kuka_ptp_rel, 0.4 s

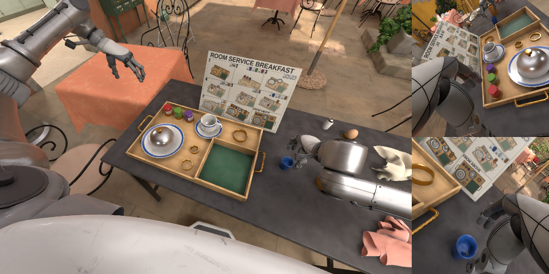R joints 36 69 -69 139 17 -73 83, 497 -239 910, 0 -1 -100, 100 7 0, 68, tips 12 8 134, 26 93 135, 7 93 135, -11 43 71. L joints 50 72 -33 74 115 -89 -69, 628 491 1052, 0 0 -100, -16 99 0, 95, tips 10 5 134, 26 -106 136, 6 -107 135, -11 -44 71. Torso joints 769. Base. Head 14 54. Camera 125 18 1457, 56 14 -81, 25 -97 0

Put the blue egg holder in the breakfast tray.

R: PTP_REL {A1 -1.15, A2 -0.74, A3 -0.37, A4 -1.26, A5 -1.56, A6 0.83, A7 -0.07}
R: GRIP(68.8)
L: PTP_REL {A1 -0.04, A2 0.06, A3 0.02, A4 0.12, A5 0.03, A6 0.03, A7 0.06}
